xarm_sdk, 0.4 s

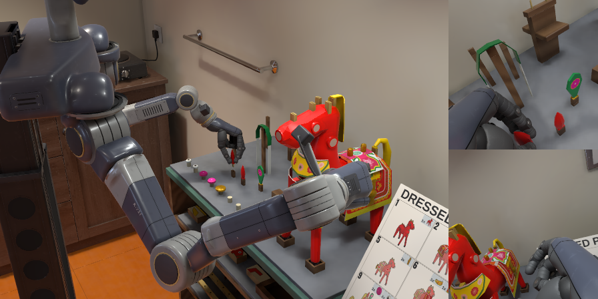R 503 -381 338, 3 86 -51, 99 4 13, 20, tips 17 23 106, 17 72 107, 6 44 74, -10 40 66, -21 39 60. L 452 251 76, 3 -32 -95, -100 -6 -1, 3, tips 15 -35 124, 24 -53 125, 6 -55 125, -10 -40 61, -21 -39 55. Base. Camera 134 -1200 832, 18 88 -44, 98 -21 -4
right.set_servo_cartesian([502.6, -381.1, 338.4, 165.5, -58.4, 104.9])
right.set_gripper_position(173)
right.move_thumb(16.9, 23.2, 105.9)
right.move_index(16.8, 71.6, 107.3)
right.move_middle(6.3, 43.9, 73.8)
right.move_ring(-9.8, 40.1, 66.0)
right.move_little(-21.4, 38.9, 59.6)
left.set_servo_cartesian([451.5, 250.8, 76.5, -179.6, -18.9, -86.5])
left.set_gripper_position(29)
left.move_thumb(15.3, -35.4, 124.2)
left.move_index(23.8, -52.6, 125.2)
left.move_middle(6.4, -54.8, 125.2)
left.move_ring(-9.7, -40.0, 60.9)
left.move_little(-21.2, -39.2, 55.1)
base.move(0.0, 0.0, 0.0)

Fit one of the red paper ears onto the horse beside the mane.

right.set_servo_cartesian([502.7, -381.1, 338.4, 165.5, -58.4, 104.9])
right.set_gripper_position(175)
right.move_thumb(16.9, 23.2, 106.0)
right.move_index(17.0, 72.4, 107.6)
right.move_middle(6.3, 43.9, 73.5)
right.move_ring(-9.9, 40.1, 66.1)
right.move_little(-21.2, 39.0, 59.6)
left.set_servo_cartesian([461.5, 201.3, 143.3, -179.7, -19.0, -86.9])
left.set_gripper_position(0)
left.move_thumb(15.8, -40.9, 122.5)
left.move_index(23.1, -50.3, 124.3)
left.move_middle(6.1, -52.0, 123.8)
left.move_ring(-9.7, -41.0, 58.8)
left.move_little(-21.3, -40.9, 53.3)
base.move(0.0, -0.2, 0.0)
